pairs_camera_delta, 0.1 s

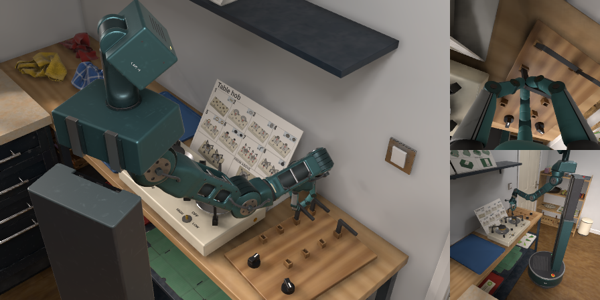R 230 170 1763, 3 76 65, 58 52 -63, 4, tips 0 -9 151, 10 6 152, -9 5 152. Base. Camera 1343, 0 -78 -63

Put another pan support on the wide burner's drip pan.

position x=+0 y=-5 z=-3 rotation rx=+0.7 ry=+0.6 rz=-0.8 grip=-4 thumb thumb_x=+0 thumb_y=+10 thumb_z=-5 index index_x=-16 index_y=-9 index_z=-10 middle middle_x=+15 middle_y=-9 middle_z=-10 | base forward=+0 left=+0 turn_left=+0.0
